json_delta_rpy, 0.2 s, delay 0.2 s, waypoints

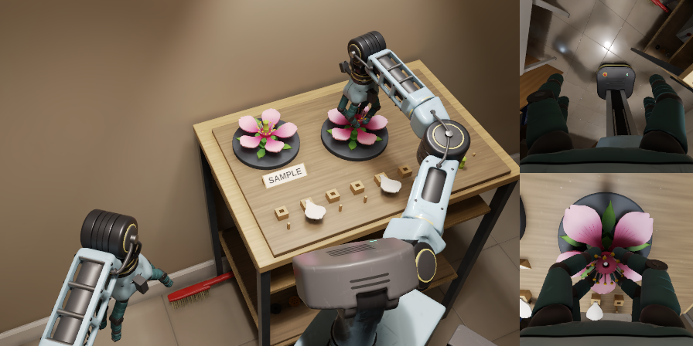R 396 -641 88, -2 -1 -100, -41 -91 1, 14, tips 19 -14 130, 19 16 130, -19 12 131, -19 -14 130. L 426 108 188, 0 0 -100, 0 -100 0, 112, tips 19 66 131, 19 -66 131, -19 -66 131, -19 66 131. Base. Camera -63 353 1132, 40 -51 -76, -79 -61 -1

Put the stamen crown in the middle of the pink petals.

{"right": {"position": {"x": 0.6, "y": -0.5, "z": -9.1}, "rotation": {"roll": -1.9, "pitch": -0.6, "yaw": 0.5}, "grip": 0.10, "thumb": {"thumb_x": 0.0, "thumb_y": 0.6, "thumb_z": -0.2}, "index": {"index_x": 0.0, "index_y": -1.7, "index_z": -0.1}, "middle": {"middle_x": 0.0, "middle_y": -2.5, "middle_z": -0.8}, "ring": {"ring_x": 0.0, "ring_y": 2.3, "ring_z": -0.2}}, "left": {"position": {"x": 0.2, "y": -0.5, "z": 0.0}, "rotation": {"roll": 0.0, "pitch": -0.1, "yaw": 0.0}, "thumb": {"thumb_x": 0.1, "thumb_y": 0.0, "thumb_z": 0.0}, "ring": {"ring_x": 0.0, "ring_y": 0.1, "ring_z": -0.1}}, "base": {"forward": 0.0, "left": 0.2, "turn_left": 0.0}}
